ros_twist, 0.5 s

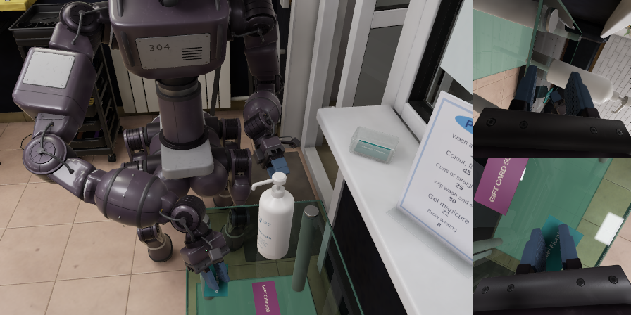R 759 34 703, 52 28 -81, 49 -87 1, 21. L 478 259 742, 89 20 -41, 41 8 91, 40. Camera 1250 -7 1480, -76 14 -64, 18 98 0

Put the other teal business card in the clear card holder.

right_twist: {linear: {x: -0.036, y: 0.014, z: -0.004}, angular: {x: 0.00, y: 0.00, z: 0.00}}
right_gripper: {position: 0.021}
left_twist: {linear: {x: 0.000, y: 0.000, z: 0.000}, angular: {x: 0.00, y: 0.00, z: 0.00}}
left_gripper: {position: 0.040}
